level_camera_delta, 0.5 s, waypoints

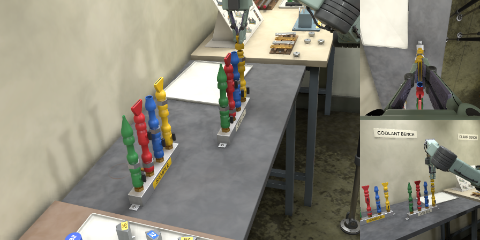R 136 467 1290, 0 100 0, 92 0 -38, 7. Base. Camera 717, -6 50 86, 99 12 0

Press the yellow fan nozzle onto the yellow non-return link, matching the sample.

R501521499501500501493 B500500500
